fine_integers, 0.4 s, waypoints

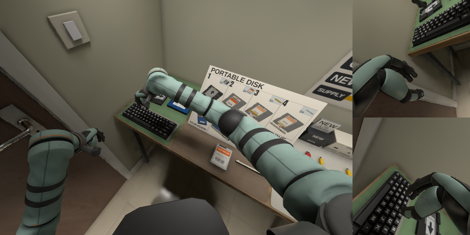R 584 63 106, 1 0 -100, 69 73 0, 25, tips 13 21 105, 20 58 105, 5 58 105. L 422 242 82, 0 0 -100, -100 0 0, 26, tips 12 -20 104, 20 -58 105, 6 -59 105. Base. Head -9 43. Camera 147 -12 547, 61 -12 -78, -16 -99 2
58404,6273,10592,11632,29141,59,2514,1274,2065,10452,2026,5841,10525,515,5837,10534,42197,24154,8198,-22201,22215,0,2612,1245,-1987,10440,2017,-5839,10525,563,-5879,10528,0,0,0,-1625,7536

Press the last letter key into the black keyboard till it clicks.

58207,6315,10899,11636,29186,24,2601,1275,2057,10458,2066,5837,10597,507,5798,10527,42229,24165,8172,-22200,22213,18,2618,1239,-1958,10427,2036,-5791,10558,562,-5884,10525,5,22,0,-1601,7536
